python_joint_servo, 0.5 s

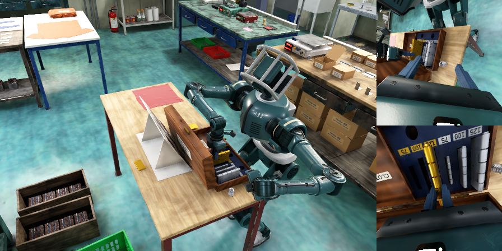R joints 106 6 -94 98 -75 86 -89, 362 61 97, 0 0 -100, 0 100 0, 14. L joints 110 79 -100 92 143 -106 16, 348 343 173, -33 -67 -67, 0 71 -71, 84. Torso joints 286. Base. Camera 965 970 1066, -36 -73 -58, -90 43 2
right.servo_j([1.843, 0.097, -1.639, 1.707, -1.305, 1.496, -1.551])
right.gripper.move(0.014)
left.servo_j([1.915, 1.383, -1.748, 1.612, 2.496, -1.848, 0.286])
left.gripper.move(0.084)
torso.move(0.286)
base.move(0.000, 0.000, 0.000)

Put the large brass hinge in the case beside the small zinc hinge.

right.servo_j([1.797, 0.093, -1.679, 1.713, -1.354, 1.456, -1.547])
right.gripper.move(0.000)
left.servo_j([1.915, 1.384, -1.748, 1.614, 2.496, -1.847, 0.287])
